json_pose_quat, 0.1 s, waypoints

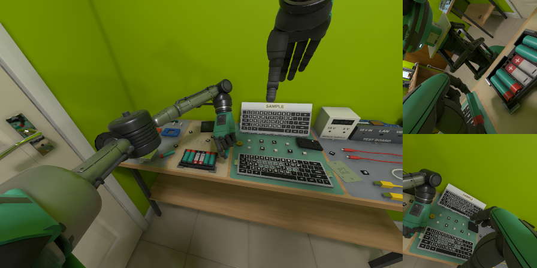R 494 51 338, 0 0 -100, 100 0 0, 96, tips 15 -12 123, 21 106 124, 4 106 125, -13 107 122, -28 104 102. L 553 168 65, 3 -30 -95, 99 13 0, 40, tips 15 -9 124, 15 -84 125, 6 -44 65, -9 -41 58, -21 -41 52. Base. Camera 167 42 449, 69 41 -60, 45 -89 -9
{"right": {"position": [0.494, 0.051, 0.338], "rotation": [0.000, 0.707, 0.707, 0.000], "gripper": 0.096, "thumb": [0.015, -0.012, 0.123], "index": [0.021, 0.106, 0.124], "middle": [0.004, 0.106, 0.125], "ring": [-0.013, 0.107, 0.122], "little": [-0.028, 0.104, 0.102]}, "left": {"position": [0.553, 0.168, 0.065], "rotation": [0.114, 0.653, 0.742, -0.103], "gripper": 0.040, "thumb": [0.015, -0.009, 0.124], "index": [0.015, -0.084, 0.125], "middle": [0.006, -0.044, 0.065], "ring": [-0.009, -0.041, 0.058], "little": [-0.021, -0.041, 0.052]}, "base": [0.000, 0.000, 0.000]}

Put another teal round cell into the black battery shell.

{"right": {"position": [0.494, 0.051, 0.339]}, "left": {"gripper": 0.026, "thumb": [0.016, -0.025, 0.123], "index": [0.016, -0.069, 0.124], "middle": [0.006, -0.045, 0.063], "ring": [-0.010, -0.042, 0.057]}}
